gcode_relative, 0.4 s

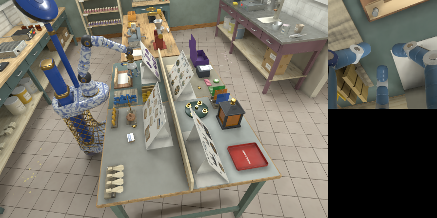R 484 -47 119, 0 2 -100, 88 48 1, 34, tips 0 -27 146, 21 12 145, -21 12 145. Base. Camera 295 -1551 1095, 21 69 -70, 94 -34 -6

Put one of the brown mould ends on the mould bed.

G91 G1 X41.8 Y-72.2 Z-8.3 A-0.4 B-0.2 C25.5 S38.1
M100 (thumb) 0.0 -2.0 1.6
M100 (index) 3.2 1.2 1.1
M100 (middle) -3.4 2.3 1.1
